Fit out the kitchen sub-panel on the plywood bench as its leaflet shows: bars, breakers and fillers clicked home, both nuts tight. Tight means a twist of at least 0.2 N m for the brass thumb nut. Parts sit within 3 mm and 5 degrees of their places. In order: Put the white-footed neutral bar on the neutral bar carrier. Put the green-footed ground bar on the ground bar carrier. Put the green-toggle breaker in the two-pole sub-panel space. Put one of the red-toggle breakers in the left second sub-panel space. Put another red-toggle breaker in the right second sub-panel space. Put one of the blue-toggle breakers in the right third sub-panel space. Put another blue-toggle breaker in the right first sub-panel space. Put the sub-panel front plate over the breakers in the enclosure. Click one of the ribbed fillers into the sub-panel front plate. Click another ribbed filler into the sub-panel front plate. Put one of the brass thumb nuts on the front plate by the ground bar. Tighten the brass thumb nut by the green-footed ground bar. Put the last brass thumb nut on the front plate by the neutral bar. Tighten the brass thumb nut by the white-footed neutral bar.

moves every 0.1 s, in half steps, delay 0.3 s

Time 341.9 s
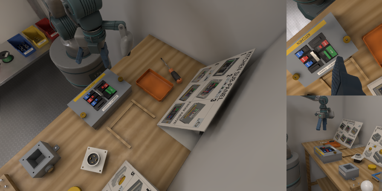C563 R462622349499600500600501495088e405532420

done
